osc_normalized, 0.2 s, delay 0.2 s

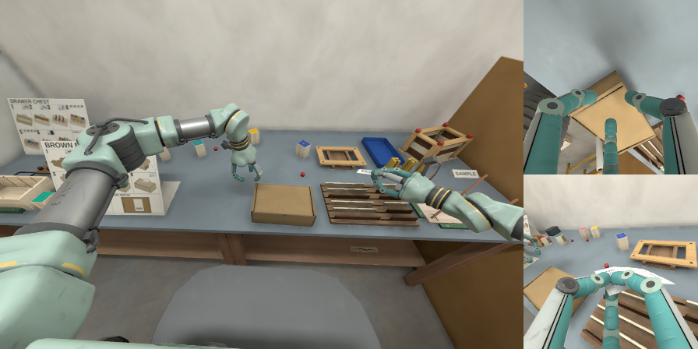R 550 -367 209, 79 55 -27, 24 -69 -68, 2, tips 0 -9 145, 8 4 145, -7 5 146. L 578 73 154, 7 -14 -99, 99 -7 8, 44, tips 0 30 146, 26 -15 146, -26 -15 146. Base. Head 3 45. Camera 107 2 631, 71 4 -71, 5 -100 0

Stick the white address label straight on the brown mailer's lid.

[-0.077, 0.221, -0.018, 0.098, -0.013, 0.163, 1.00, 0.000, 0.000, 0.000, 0.000, 0.000, 0.000, 0.000, 0.000, 0.000, -0.002, 0.003, 0.000, 0.000, 0.000, 0.000, 0.38, 0.000, 0.000, 0.000, 0.000, 0.000, 0.000, 0.000, 0.000, 0.000, 0.000, 0.000, 0.000, 0.000, 0.000]
